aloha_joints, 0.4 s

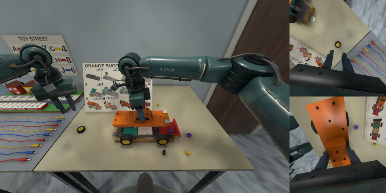R joints 104 8 -92 89 -78 99 -9, 416 11 138, 1 -16 -99, 100 1 0, 53. L joints 103 66 -87 107 -80 103 -111, 419 320 159, 0 0 -100, -44 90 0, 27. Torso joints 268. Base. Head 0 35. Camera 117 0 434, 82 0 -57, 0 -100 0
[1.799, 1.147, -1.513, 1.869, -1.398, 1.797, -1.939, 0.24, 1.814, 0.133, -1.601, 1.557, -1.359, 1.731, -0.163, 0.48, 0.268, 0.000, 0.000, 0.000, 0.001, 0.610]

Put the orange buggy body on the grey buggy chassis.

[1.799, 1.148, -1.513, 1.869, -1.398, 1.797, -1.939, 0.24, 1.790, 0.080, -1.613, 1.537, -1.367, 1.711, -0.132, 0.39, 0.268, 0.000, 0.000, 0.000, 0.004, 0.610]
